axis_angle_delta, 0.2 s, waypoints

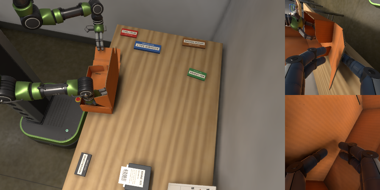R 497 -24 28, 39 46 -80, 50 62 61, 23, tips 0 -19 145, 12 21 147, -12 21 147. L 395 261 74, 27 -82 -50, -15 48 -87, 28, tips 0 24 146, 12 -21 146, -12 -21 147. Base. Camera 783 -508 1200, -6 42 -91, 98 20 2

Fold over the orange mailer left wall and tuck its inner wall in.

right position: -0.2 -0.1 -1.1; rotation: -0.16 0.98 0.15 0.4; gripper: 5.3; thumb: 0.0 -3.1 0.4; index: 0.0 0.0 0.0; middle: 0.0 0.0 0.0
left position: 2.4 -3.3 5.6; rotation: -0.07 0.00 -1.00 8.5; gripper: 2.6; thumb: 0.0 -0.2 -0.1; index: 0.0 0.0 0.0; middle: 0.0 0.1 0.0
base: 0.0 0.0 0.0
